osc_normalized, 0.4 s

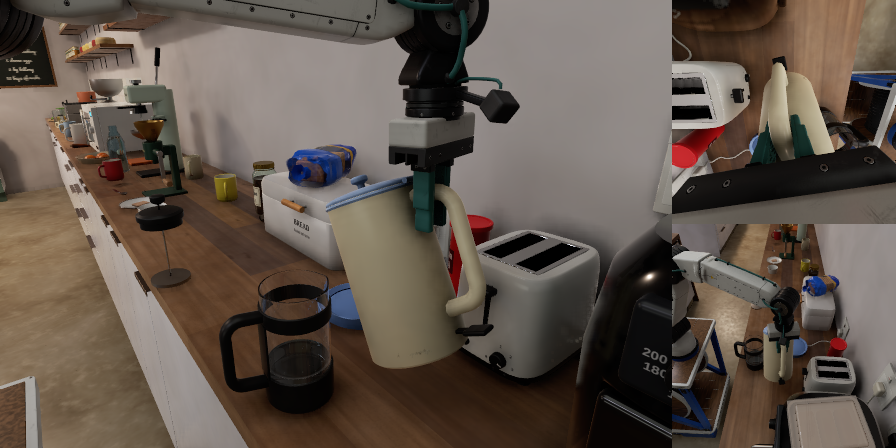R 809 -259 269, 0 -3 -100, -98 -21 0, 20. Camera 439 -586 436, 54 77 -34, 81 -58 -2

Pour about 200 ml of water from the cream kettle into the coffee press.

[0.265, 0.475, -0.021, 0.138, 0.027, 0.012, 0.99]
